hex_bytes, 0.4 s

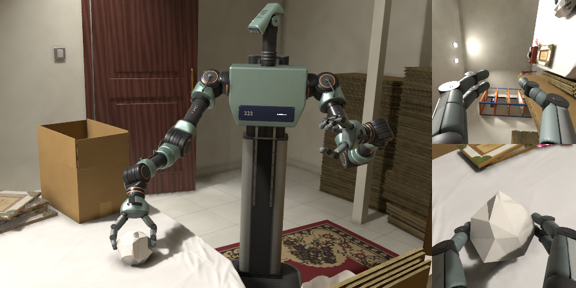R -235 631 1275, 6 69 -72, -100 2 -7, 97, tips 0 -60 146, 12 54 147, -12 54 147. L 321 289 1272, -85 -2 -53, -2 100 -1, 50, tips 0 34 146, 12 -33 146, -12 -33 147. Camera 679, 1 24 97, 100 -3 0

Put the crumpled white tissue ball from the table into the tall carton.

8B17F86FE8008008005D980080F7FF8008008008008008008008007FF8008008009AD800800800800800800800800800
